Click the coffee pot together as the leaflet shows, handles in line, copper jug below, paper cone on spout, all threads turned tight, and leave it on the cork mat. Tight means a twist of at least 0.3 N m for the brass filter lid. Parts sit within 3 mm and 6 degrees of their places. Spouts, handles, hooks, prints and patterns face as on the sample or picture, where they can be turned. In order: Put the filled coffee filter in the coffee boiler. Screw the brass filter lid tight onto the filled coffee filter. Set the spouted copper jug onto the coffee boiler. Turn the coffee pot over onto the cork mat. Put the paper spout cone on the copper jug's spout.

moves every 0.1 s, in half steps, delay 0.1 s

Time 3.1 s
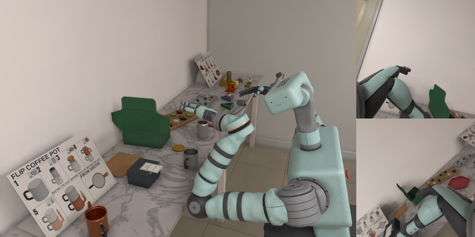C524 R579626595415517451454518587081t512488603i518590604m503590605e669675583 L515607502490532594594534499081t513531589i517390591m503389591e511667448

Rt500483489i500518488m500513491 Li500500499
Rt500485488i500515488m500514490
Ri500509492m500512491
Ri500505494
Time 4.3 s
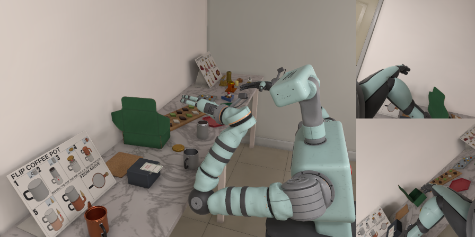C524 R580617595415517451453517587081t513469589i518610590m503611591e677661580 L517597501490531594594535498081t513531589i518390589m503389591e514658444

R500450500e521430497 L499450498e515458485
R500456500e516440497 L499456498e517464484
R501458497e514444498 L500458496e519468483
R500454496e514440498 L500456496e518464486
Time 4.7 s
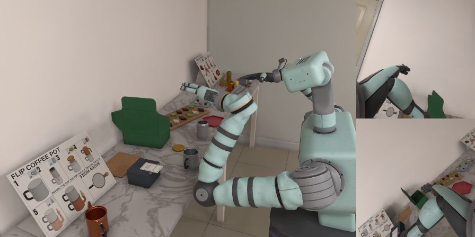C524 R580607595415517451453517587081t513469589i518610590m503611591e681646580 L516587501490532594594535498081t513531589i518390589m503389591e517649441

R500454496e513442499 L501456497e517464488
R501458497e511444500 L501458497e517466488
R500460500e511446500 L499460498e517468488
R499458498e511446500 L499460498e517468490
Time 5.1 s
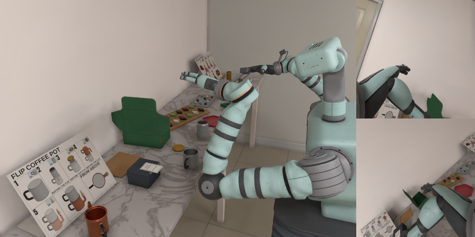C524 R580598595415517451453517587081t513469589i518610590m503611591e684634579 L516578502490532594594535498081t513531589i518390589m503389591e521640439

R499456498e509444500 L498458496e516464493
R499458498e509444500 L498460496e517466494
R498460496e509446500 L498462496e518468496
R498466496e508450499 L499466498e518472496
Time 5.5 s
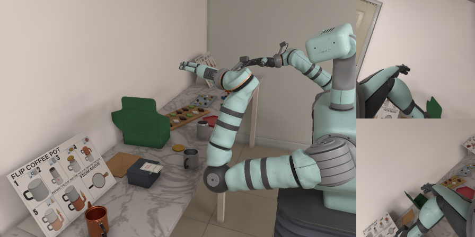C524 R580589595415517451453517587081t513469589i518610590m503611591e686621579 L516569502490532594594535498081t513531589i518390589m503389591e525633438

R499476498e509460496 L499476498e519482498
Re505476498 L499490498499500498500e514496502
L498498496e507502506
hold
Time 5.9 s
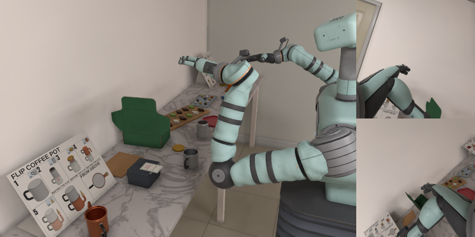C524 R579587595415517451453517587081t513469589i518610590m503611591e688616579 L515567502490532594594534498081t513531589i518390589m503389591e528631437

hold
R501494497
hold
B503497500
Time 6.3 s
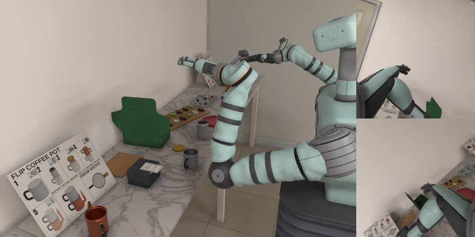C524 R579587595415517451453517587081t513469589i518610590m503611591e687616579 L515567502490532594594534498081t513531589i518390589m503389591e528631438

B510491499
R498498501499500498500 B519484499
B528478498
B535472498
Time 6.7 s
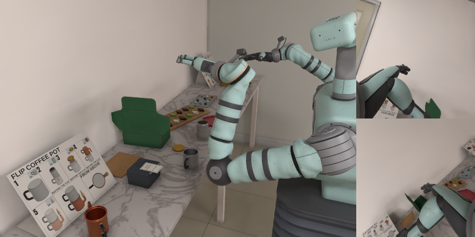C524 R576586603414517451454517587081t513469589i518610590m503611591e683615588 L512566509490532594594534498081t513531589i518390589m503389591e523631447

R493502510 B541466498
L498498505 B545462497
B548460497
B549459497
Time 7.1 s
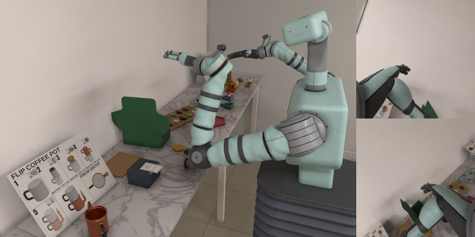C524 R564587628414517452455518587081t513469589i518610590m503611591e672615610 L499567535491532594594534497081t513531589i518390589m503389591e511631471

B549459497
B547461497
B545463497
B540467498
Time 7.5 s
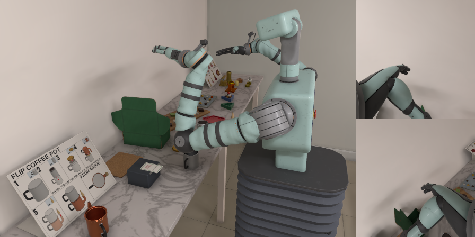C524 R553587653414517453455518588081t513469589i518610590m503611591e661615634 L487567561492532594594534496081t513531589i518390589m503389591e499631496

B534472498
B527478498
B519484499
B510491500
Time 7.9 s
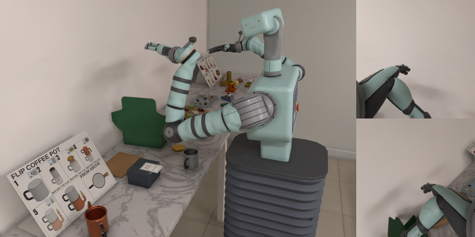C524 R547587667413517453456518588081t513469589i518610590m503611591e656615645 L480567575492532594594534496081t513531589i518390589m503389591e492631509

hold
hold
hold
hold
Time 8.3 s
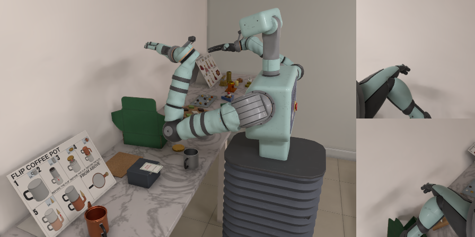C524 R547586667413517453456517588081t513469589i518610590m503611591e655615648 L481566575492532594594534496081t513531589i518390589m503389591e491631512

hold
hold
hold
hold
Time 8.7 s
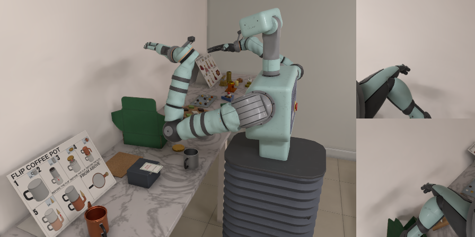C524 R546587668413517453456518588081t513469589i518610590m503611591e654615649 L480567577492532594594534496081t513531589i518390589m503389591e491631512

hold
hold
R488522499511500495500t500504504i500494505m500494504 L507522510493502503500t500496504i500506504m500506504
R474550501522500490500t500510508i500488509m500489508 L513550525485504505500t500490508i500511509m500511509
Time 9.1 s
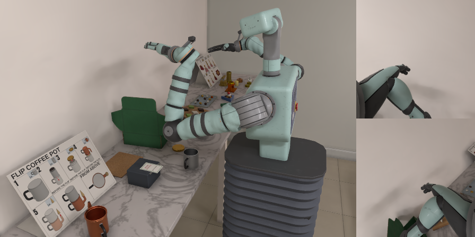C524 R545589668414520454456515588081t513469590i518609591m503610592e654616649 L481569577493534594594535495081t513531590i517391590m503390592e491632512

R471570498527500486500t500511509i500487510m500488509 L517570534477508508500t500489508i500512509m500512509
R473580493530500480500t500509506i500486509m500488508 L520582539469510509500t500491506i500512508m500512508
R475580489531498477500i500486507m500488507 L520588539467512510500i500513508m500513507
R478578486528498474500t500504502i500489505m500488505 L518590536465514511500t500496502i500512506m500513504
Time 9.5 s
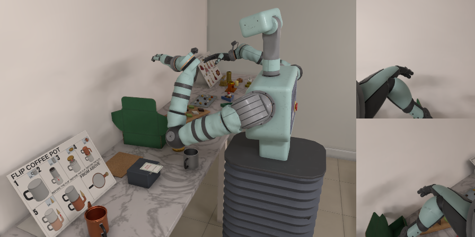C524 R539607668418541460456502590081t513481599i518593602m503594603e653616650 L485588586496553585590539481081t513519598i517406601m503406603e494638509

R482576484525498473500t500505503i500495503m500490503 L514590536465514511500t500496502i500505503m500505502
R484576483523498472500t500506504i500498501m500496501 L512592536467514510500t500494504i500504502m500504501
R486574482522498471500t500507504i500497501m500497500 L510592537469516509500t500493504
R486574482521498469500t500507503 L507594536469518509500i500503501e501508487
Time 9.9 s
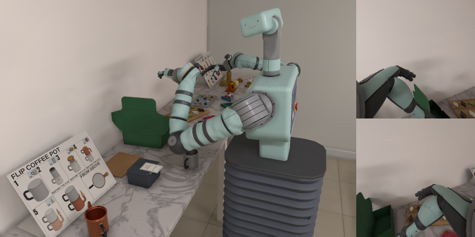C524 R535626665430564468454495589081t513487602i518586605m503586605e650613652 L487610594499572569584538461081t513513602i517413605m503413605e496643506

R487574480520498467500t500506502i500499500 L507596536471518509500t500494502e500506489
R487572480518498468500 L507596534473516508500t500494502i500504501m500502500e502508495
R487566480518498468500t500505501i500502499m500499500 L506596532473516508500t500482503i500512502m500507500
R488562479518498466500t500510502i500499500m500497500e440454531 L504596533473518508500t500499501i500499500m500500499
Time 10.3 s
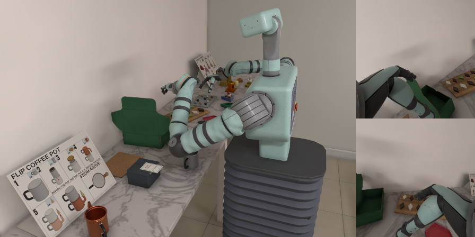C524 R532643661449583478451493587077t513493604i517582606m503584605e641605658 L489632602501586551575533443074t513504605i517419606m503416605e496644505

R491558480516500467500t499502500i500504499m500499500e434476529 L506596532473518508500m500498500
R492554482516502467500t499498500i500504499m500501500e436520524 L508598532473518508500e503498507
R493552479515502465500 L508598532470518507500e508494527
R490550474513500466500 L509598531468518506500
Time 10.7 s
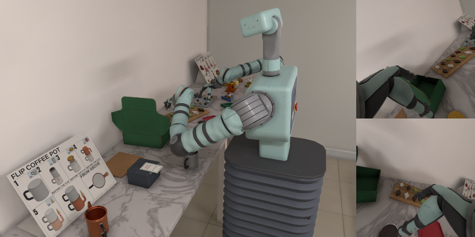C524 R531657658472595490451495587076t512495605i517584606m503584605e627608663 L490656609502595531564522427079t512506605i517414605m503414605e498644508

R491546471513500466500t500499500 L511598530469518505500
R492540468513500466500 L511598526469516505500
R494542472509500472500 L513594520471514504500
R495546478506500480500 L514592518476512504500
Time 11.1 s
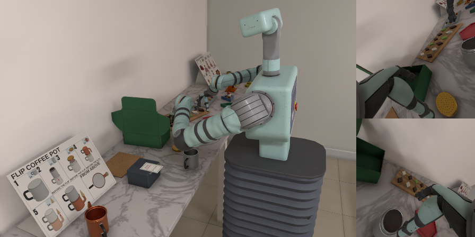C524 R530667652495600498450499587078t512494605i517585606m503584605e612621664 L492679615501600507554505416080t512507604i517414605m503414605e502643518

R499544487504502489500 L512580512486508504500
R502536495 L509566505
R504520498 L504554500500500500500
L502540499
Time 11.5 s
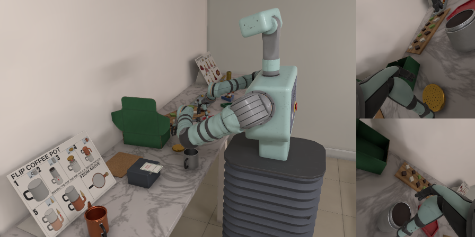C524 R530676651500600500451500587078t512494605i517585606m503584605e609627662 L493695617500600500551500414080t512507604i517414605m503414605e507645522

L501520497
hold
hold
hold
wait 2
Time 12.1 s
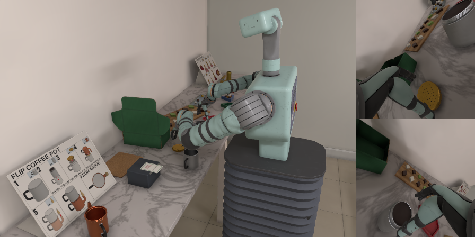C524 R530676651500600500451500587078t512494605i517585606m503584605e609627662 L493698617500600500551500414080t512507604i517414605m503414605e508646523

R502494495 L503494497
L502492495
hold
hold
R499512498 L502512499
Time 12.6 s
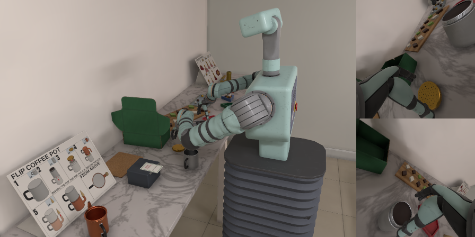C524 R530676651500600500451500587078t512494605i517585606m503584605e609627662 L494698617500600500551500414080t512507604i517414605m503414605e508646522

R499528498502498499500 L501528502
R499536498 L500534500e508498514
R499538498 L501534497e503492512
R501532497 L501528497e503492512
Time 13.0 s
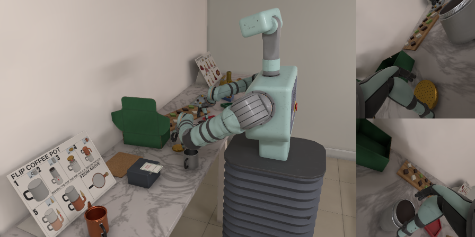C524 R529682651500600500450500587078t512494605i517585606m503584605e609632661 L494704617500600500551500414080t512507604i517414605m503414605e510646524

R503520497 L500518496e500496511
R501508497 L500506496
L501500497
hold
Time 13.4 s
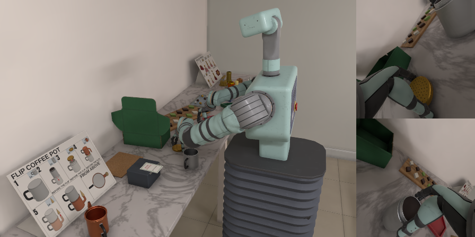C524 R529687651500600501450500587078t512494605i517585606m503584605e609634660 L493708617500600500551500414080t512507604i517414605m503414605e510646525

Rt500502500m500497500 Lt500497500i500501500m500502500
Rt500504500i500498500m500495500 Lt500495500i500503500m500505500
Rt500504500m500495500 Lt500495500i500503500
Rt500503499i500498499m500495500 Lt500496500i500504500m500505500
Rt500503499i500497499m500495500 Lt500495500i500504500m500505500
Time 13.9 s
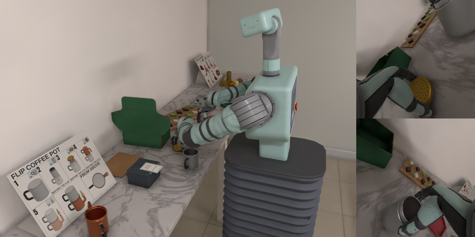C524 R529687651500600501450500587069t513499605i517582606m503579605e609634660 L494708618500600500551501414071t513501605i517418606m503417605e510646525

Rt500504500i500497500m500495500 Li500504500m500505500
Rt500506500i500495500m500495500 Lt500495500i500504500m500505500
Rt500506500i500495500m500495500 Lt500501500i500499500m500506500
Rt500505500i500496500m500495500 Lt500501500
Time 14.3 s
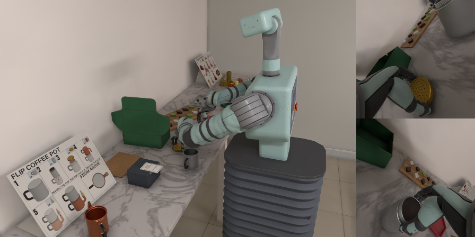C524 R529687651500600501450500587059t513504604i517577605m503574605e609633660 L494708617500600500551500414065t513499604i517421605m503421605e510646525

Rt500500501i500495500m500501500 Lt500492500i500505500m500502500
Ri500495500 Lt501473498i500517500m500507500
Ri501500500m500501500 Lt503458492i500526498m500513499
Rt501518499i500491500m500494499 Lt503455489i499529497m500516499
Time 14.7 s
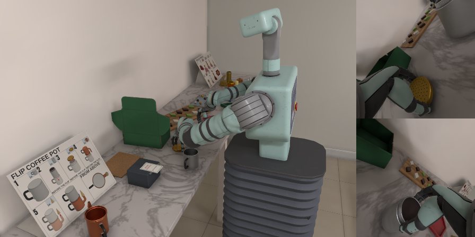C524 R529687651500600501450500587060t513502605i518574605m503575605e609633660 L494708617500600500551500414061t513496605i518423605m503422605e510646525

Rt502535494i500481498m500488498 Lt504455488i499530496m500517498
Rt504545487i499471495m500484497 Li499531496
Lm501517498
Ri499470494m501482496
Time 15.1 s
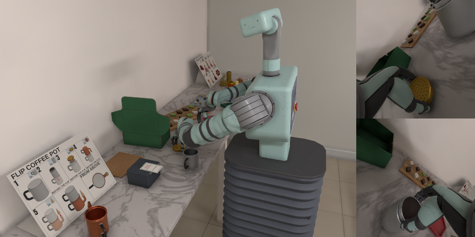C524 R529687651500600501450500587055t513507605i518574605m503575605e609633660 L494708617500600500551500414060t513495605i518423605m503422605e510646525

hold
hold
L501476497
L502454495
L507436482500502500500
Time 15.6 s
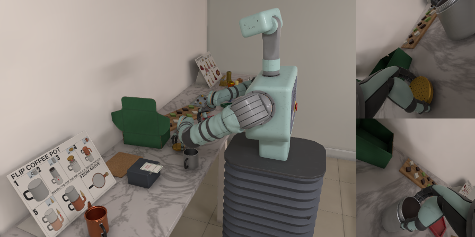C524 R529687651500600501450500587055t513506605i518573605m503574605e609633660 L494704617500600500551500414060t513495605i518423605m503423605e508645524

L510424465500504500500
L510418445500506500500e455492443
R501494497 L510416434500508500500e453486438
R501476497 L502408440499508498500
